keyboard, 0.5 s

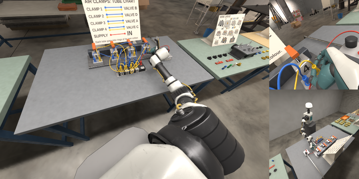R 148 446 735, -63 55 55, 66 0 75, 1, tips 17 34 105, 18 58 108, 6 44 71, -10 40 64, -21 39 58. Base. Camera 503, 5 82 58, 100 -6 0

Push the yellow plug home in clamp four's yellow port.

> x1 thumb -1 1 0 index 0 -1 -1 middle 0 0 -5 ring 0 0 -4 little -1 1 -3
